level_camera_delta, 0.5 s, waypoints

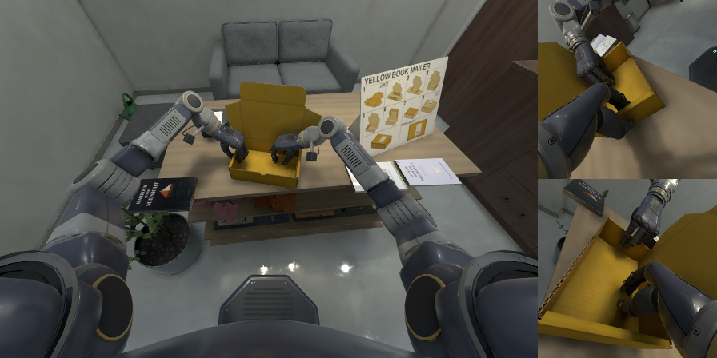R 43 530 467, -17 98 6, -93 -18 33, 14, tips 18 31 125, 24 59 125, 7 60 125, -10 41 66, -21 39 59. L -122 515 462, 5 100 0, -99 5 16, 3, tips 14 -36 123, 23 -55 124, 6 -55 122, -10 -44 56, -22 -42 50. Base. Head 0 54. Camera 552, 0 81 58, 100 0 0

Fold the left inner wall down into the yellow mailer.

R496509509499484499513t494487501i499500500m500500500r500500500l500500500 L495506484499484500497t504472487i498510495m500510495r500500500l500500500
